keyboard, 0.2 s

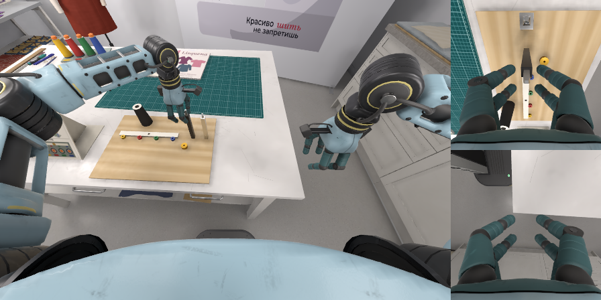R 251 362 206, 0 100 -2, -1 2 100, 31, tips 19 -24 131, 19 24 131, -19 23 131, -19 -24 131. L -166 414 421, 0 100 1, -6 1 -100, 32, tips 19 24 131, 19 -24 131, -19 -24 131, -19 24 131. Base. Head 0 57. Camera 556, 0 84 54, 100 0 0

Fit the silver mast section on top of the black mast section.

-
